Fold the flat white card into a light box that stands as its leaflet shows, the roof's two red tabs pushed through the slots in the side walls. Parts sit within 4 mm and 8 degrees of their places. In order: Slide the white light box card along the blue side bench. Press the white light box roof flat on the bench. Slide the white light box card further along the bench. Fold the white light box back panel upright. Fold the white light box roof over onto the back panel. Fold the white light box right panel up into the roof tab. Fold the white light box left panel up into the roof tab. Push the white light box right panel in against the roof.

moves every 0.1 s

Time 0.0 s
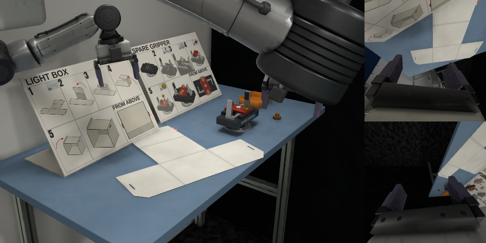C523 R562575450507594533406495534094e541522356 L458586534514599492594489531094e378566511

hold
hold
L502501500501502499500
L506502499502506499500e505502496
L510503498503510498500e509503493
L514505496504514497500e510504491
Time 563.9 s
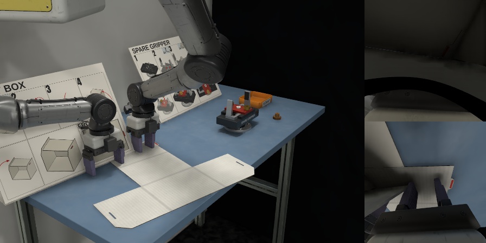C523 R472644543498600496569504572040e519558490 L448644511502600498570500572090e381580466

hold
hold
hold
hold
hold
hold
hold
hold
hold
hold
hold
hold
hold
hold
hold
hold
hold
R491517481
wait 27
L500515498494503501500
hold
L500515497495502502500
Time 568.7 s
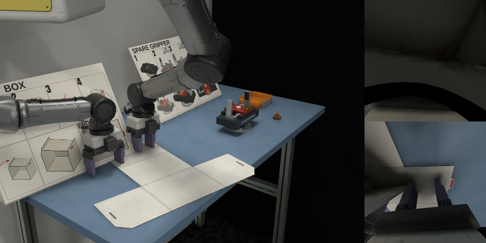C523 R472644543498600496569504572040e519558490 L448644511503600498570500571089e381580466

hold
hold
hold
hold
hold
hold
hold
hold
hold
hold
hold
hold
hold
hold
hold
L500514498
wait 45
L500515498
hold
hold
hold
hold
hold
hold
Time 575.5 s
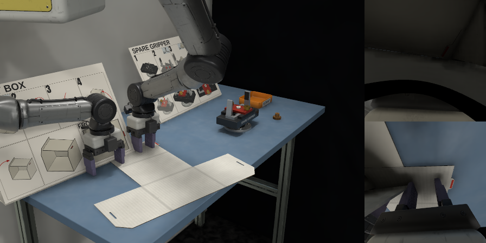C523 R473644543498600496569504572041e519558490 L448644512502600498570500571089e381580466

hold
hold
hold
hold
hold
hold
hold
hold
hold
hold
hold
hold
hold
hold
R490517480494499501510
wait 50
R490517480 L500514497
hold
hold
hold
hold
hold
hold
hold
hold
hold
hold
hold
hold
hold
hold
hold
hold
hold
hold
hold
hold
hold
hold
hold
hold
hold
hold
hold
hold
hold
hold
hold
hold
hold
hold
hold
hold
hold
hold
hold
hold
hold
hold
hold
L500514498
hold
hold
hold
hold
R490517481
hold
L500515497
hold
hold
hold
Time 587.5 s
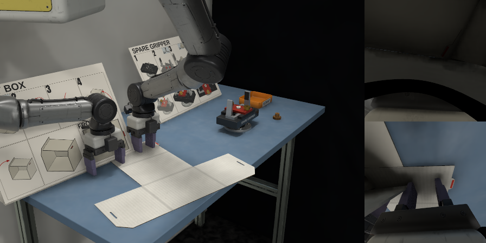C523 R473644543498600496569504572043e519558490 L448645512502600498570500571090e381580466

hold
hold
hold
hold
hold
hold
hold
hold
hold
hold
hold
hold
hold
hold
hold
hold
hold
hold
hold
hold
hold
hold
hold
L500514497
hold
hold
hold
hold
hold
hold
hold
hold
hold
hold
hold
hold
hold
hold
hold
hold
hold
hold
hold
hold
hold
L500515498
hold
hold
hold
hold
R491517480
hold
R491517480493500501500
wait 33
L500515498
hold
hold
hold
hold
hold
hold
hold
hold
hold
hold
hold
hold
L500514498
R490517481
hold
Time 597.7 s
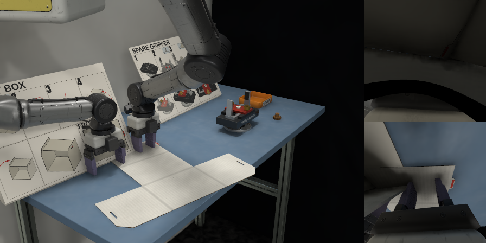C523 R473644543499600496569504572044e519558490 L448644512502600498570500571090e382580467

hold
hold
hold
hold
hold
hold
hold
hold
hold
hold
hold
hold
hold
hold
hold
hold
hold
hold
hold
hold
hold
hold
hold
hold
hold
hold
hold
hold
hold
hold
hold
hold
hold
hold
hold
hold
hold
hold
L501514498
hold
hold
hold
hold
hold
hold
hold
R491517480
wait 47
R491517481494500502511
hold
hold
hold
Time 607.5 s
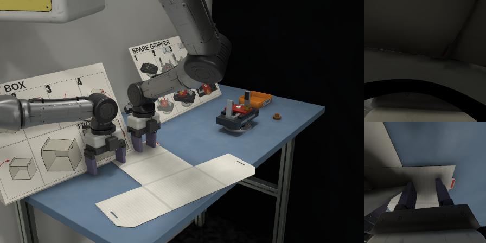C523 R473644543499600496569504572045e519558490 L448644512502600498570500571090e382580467

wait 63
L500515497
hold
L500515497494501502500
hold
hold
hold
hold
hold
hold
hold
hold
hold
hold
hold
hold
hold
hold
hold
hold
hold
hold
hold
hold
hold
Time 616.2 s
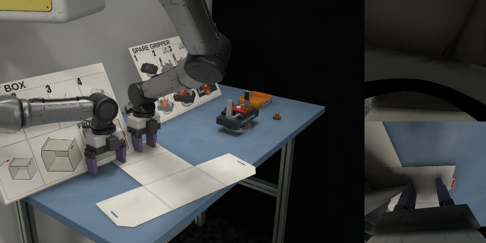C523 R473644543499600496569504572046e519558490 L449644513502600498570500572090e382580467

hold
hold
hold
hold
hold
hold
hold
hold
hold
hold
hold
hold
hold
hold
hold
hold
hold
hold
hold
L500514497
hold
hold
hold
hold
L500515497495502501500
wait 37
L500514497
hold
hold
hold
hold
hold
hold
hold
hold
hold
hold
hold
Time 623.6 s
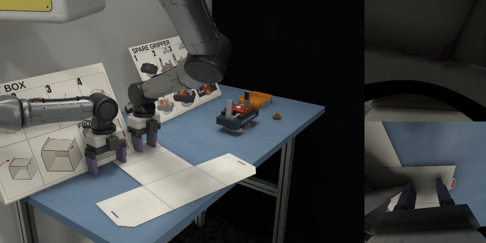C523 R473644543499600496570504572047e519558490 L449644513502600498570500571090e382580467

hold
hold
hold
hold
hold
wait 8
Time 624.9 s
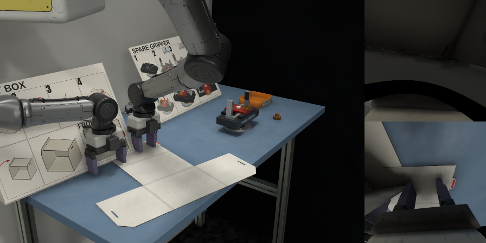C523 R473644543499600496570504572047e519558490 L449644513502600498570500571090e382580467

hold
hold
hold
hold
L500514498
hold
hold
hold
hold
hold
hold
hold
hold
R491517480
hold
hold
hold
hold
hold
hold
hold
hold
hold
hold
hold
hold
hold
hold
hold
hold
hold
hold
hold
R491518481493499501500
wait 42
L500514497
hold
hold
hold
hold
hold
R491517480
hold
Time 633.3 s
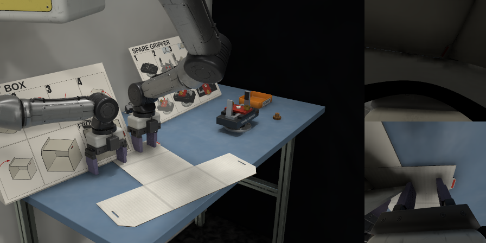C523 R473644544499600496569504572048e519558490 L449644513502600498570500571090e383580467

hold
hold
hold
hold
hold
hold
hold
hold
hold
hold
hold
hold
hold
hold
hold
L500514497
hold
hold
hold
hold
hold
hold
hold
hold
hold
hold
hold
L500514497495502503500
hold
hold
hold
hold
hold
hold
hold
hold
hold
hold
hold
hold
hold
hold
R491517480493499502510
hold
hold
hold
hold
hold
hold
hold
hold
hold
hold
hold
hold
hold
hold
hold
hold
hold
hold
hold
L500514497
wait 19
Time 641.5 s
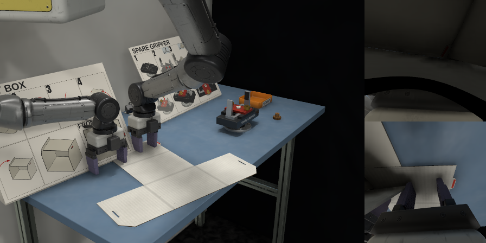C523 R473644544499600496569504572049e519558490 L449644513501600498570500571090e383580467

hold
hold
hold
hold
hold
hold
hold
hold
hold
hold
hold
hold
hold
hold
R491518480
hold
hold
hold
hold
hold
hold
hold
hold
hold
hold
L500514497
hold
hold
hold
hold
hold
hold
hold
L500514497495501501500
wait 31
L500515497
hold
hold
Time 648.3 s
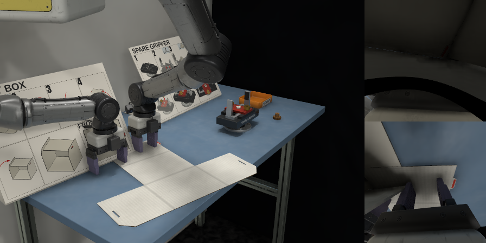C523 R474644544499600496569504572050e519558490 L450645513502600499570500572090e383580467

hold
hold
hold
hold
hold
hold
hold
R491517480
hold
hold
hold
hold
hold
hold
hold
hold
hold
hold
hold
hold
hold
hold
hold
hold
hold
hold
hold
hold
hold
hold
hold
hold
hold
hold
hold
hold
hold
hold
hold
hold
hold
hold
hold
hold
hold
hold
hold
L500514498
R491518480
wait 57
L499515498494502502500
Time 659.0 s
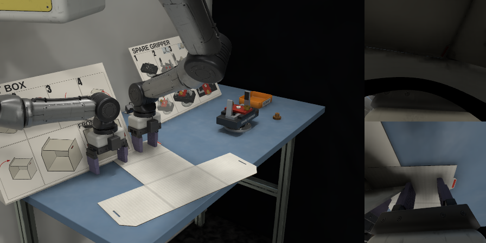C523 R474644544499600496569504572051e519558490 L450645513502600498570500572090e383580468

hold
hold
hold
hold
R491518480
hold
hold
hold
hold
hold
hold
hold
hold
hold
hold
hold
hold
L500515497
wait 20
L500515498
hold
L500515498495502501500
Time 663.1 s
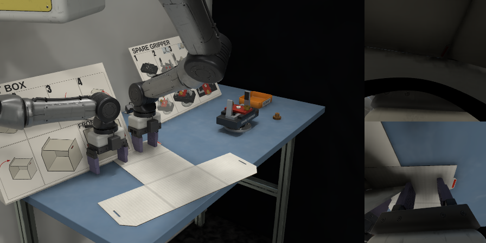C523 R474644544499600496569504572051e519557490 L450644514502600498570500572089e384579468

R491517480
hold
hold
hold
hold
hold
hold
hold
hold
hold
hold
hold
hold
hold
hold
hold
hold
hold
hold
hold
hold
hold
R491517481493501501500
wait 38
L500514498
hold
hold
hold
hold
hold
hold
hold
hold
hold
hold
hold
hold
hold
hold
hold
hold
hold
hold
hold
hold
hold
hold
hold
hold
hold
hold
hold
hold
hold
L500514499
hold
L500514499495502502500
hold
hold
hold
hold
hold
hold
R491518481
hold
hold
hold
L500515498
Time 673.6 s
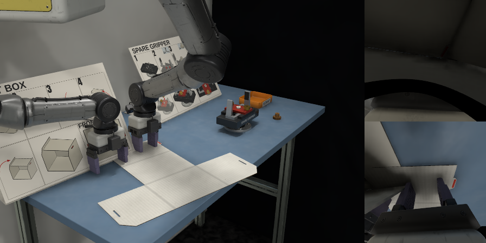C523 R474644544499600496569504572051e519557490 L450644514502600498570500571089e384579468

hold
hold
hold
hold
hold
hold
hold
hold
hold
hold
hold
hold
hold
hold
hold
hold
hold
hold
hold
hold
hold
hold
hold
hold
hold
hold
hold
hold
hold
hold
hold
hold
hold
hold
hold
hold
hold
hold
hold
hold
hold
hold
hold
hold
hold
L500514499
hold
hold
hold
hold
hold
hold
hold
hold
hold
hold
hold
hold
hold
hold
hold
hold
hold
hold
hold
hold
hold
hold
hold
hold
hold
hold
hold
hold
hold
hold
hold
hold
hold
hold
hold
hold
hold
hold
hold
hold
hold
hold
hold
hold
hold
hold
hold
hold
hold
R491517481
hold
hold
L501514499
hold
hold
hold
hold
hold
hold
hold
hold
hold
hold
hold
hold
R492517481
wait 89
L501514498
hold
hold
hold
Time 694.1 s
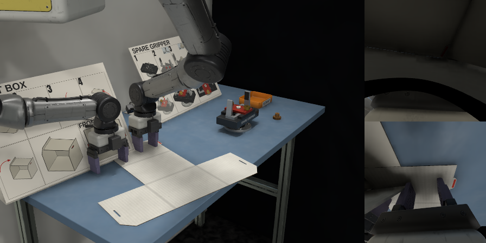C523 R474644544499600496569504572051e519557490 L450644514502600498570500571089e384579468

hold
hold
hold
hold
hold
hold
hold
hold
hold
hold
hold
hold
hold
hold
L501514499
hold
hold
hold
hold
hold
hold
hold
hold
hold
hold
hold
hold
hold
hold
hold
hold
hold
hold
hold
hold
hold
hold
hold
hold
hold
hold
hold
hold
hold
hold
hold
hold
hold
hold
hold
R491518481
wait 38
L501515499
hold
hold
hold
hold
L501514498
hold
hold
hold
hold
hold
L501513498
hold
hold
hold
hold
hold
hold
hold
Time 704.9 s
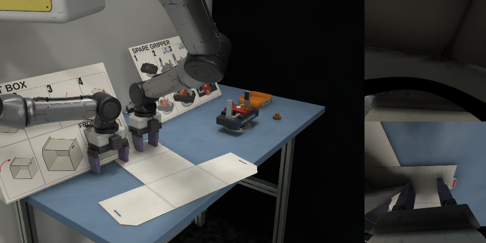C523 R474644544499600496569504572051e519557490 L450644514502600498570500572090e384579468

hold
hold
hold
hold
hold
hold
hold
hold
hold
hold
hold
hold
hold
hold
hold
hold
hold
hold
hold
hold
hold
hold
R492517481
hold
hold
hold
hold
hold
hold
hold
hold
hold
hold
hold
hold
hold
hold
hold
hold
hold
hold
R491518481492500502500
hold
hold
L501514498
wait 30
L501514498
hold
hold
hold
hold
hold
L501513498495503501500
hold
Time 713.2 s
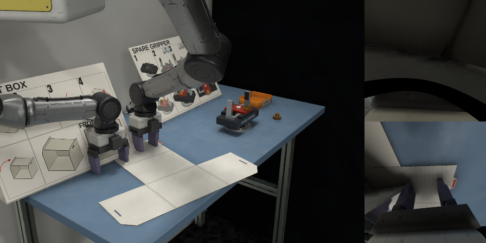C523 R474644544499600496569504572051e519557490 L450644514502600498570500571089e384579468

hold
hold
hold
hold
hold
hold
R491517480
hold
hold
hold
hold
L502514498
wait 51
R491518480
hold
hold
hold
hold
hold
hold
hold
hold
hold
hold
hold
hold
hold
hold
L501514499
hold
hold
hold
hold
hold
hold
hold
hold
hold
hold
hold
hold
hold
hold
hold
hold
hold
hold
hold
hold
hold
hold
hold
hold
hold
hold
hold
hold
hold
R491517480 L502514498
hold
hold
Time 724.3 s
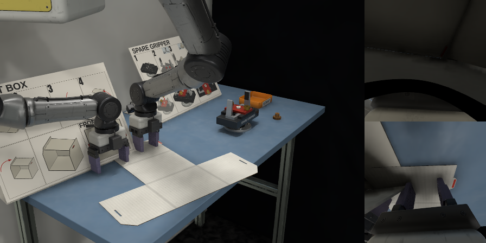C523 R474644544499600496569504572051e519557490 L451644514502600498570500571089e385579469

L501513498495501501500
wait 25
L501514499
hold
hold
hold
hold
hold
hold
hold
hold
hold
hold
hold
hold
hold
hold
hold
hold
hold
hold
hold
hold
hold
L501513498
hold
hold
hold
hold
hold
hold
hold
hold
hold
hold
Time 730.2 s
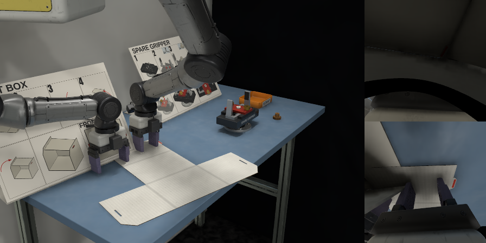C523 R475644544499600496569504572051e519557490 L451644514502600498570500572089e385579468

hold
hold
hold
hold
hold
hold
hold
hold
hold
hold
hold
hold
hold
hold
hold
hold
hold
hold
hold
hold
hold
hold
hold
hold
L502513499
hold
hold
hold
hold
hold
R491518481
hold
hold
hold
hold
hold
hold
hold
hold
R491518480493501502517
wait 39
L501514498
hold
hold
hold
hold
hold
hold
hold
hold
hold
hold
L501513498495502502500
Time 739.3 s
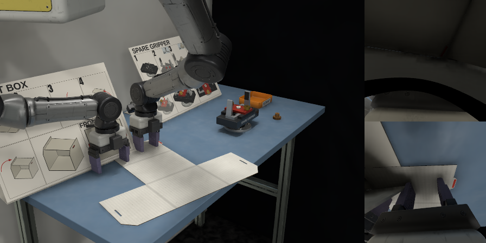C523 R475644545498600496569504572051e520557490 L451644515502600498570500572089e385579469

hold
hold
R490517480
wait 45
L501514498
hold
hold
hold
hold
R491517481
hold
hold
hold
hold
hold
hold
hold
hold
hold
hold
hold
hold
hold
hold
hold
hold
hold
hold
hold
hold
hold
hold
hold
hold
hold
L501514498495503501500
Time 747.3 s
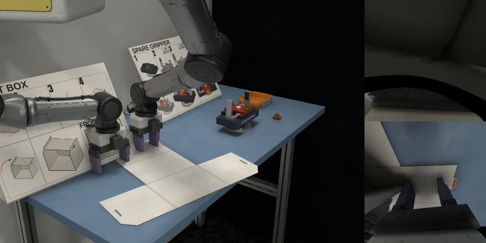C523 R475644545498600496570504572051e520557490 L451644515502600498570500572089e385579469

hold
hold
hold
hold
hold
hold
hold
hold
hold
hold
hold
hold
hold
hold
hold
hold
L501514498
hold
hold
hold
hold
hold
hold
hold
hold
hold
hold
R490518480
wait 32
L501514498
hold
hold
R490518480493500501500
hold
hold
hold
hold
hold
hold
hold
hold
hold
hold
hold
hold
L501514498495502502500
hold
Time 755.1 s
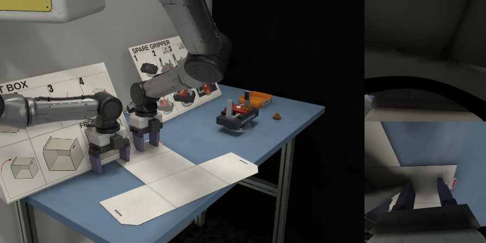C523 R475644545499600496570504572052e519557490 L451644515501600498570500571089e385579469

hold
hold
hold
hold
hold
hold
hold
hold
R491518480
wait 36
R491518481
R492518481493500501500
hold
hold
R493519482
hold
R494519482
hold
hold
hold
R494519482493500500500
hold
hold
hold
hold
hold
hold
hold
hold
R495519482
R495519483
R496519483494500500500
R497519484
hold
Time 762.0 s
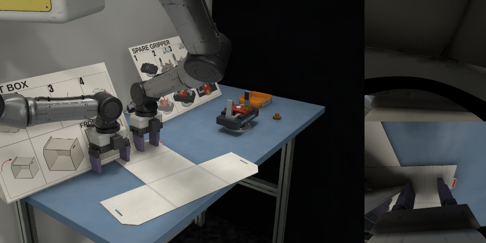C523 R475644545499600496569504572052e519557491 L451645515502600498570500571090e385579469

R498519484
R498519485494501499500
R499519485
L501514498
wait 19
R498519485
hold
hold
hold
L500514498
hold
hold
hold
hold
hold
R498519485 L500514498495501501500
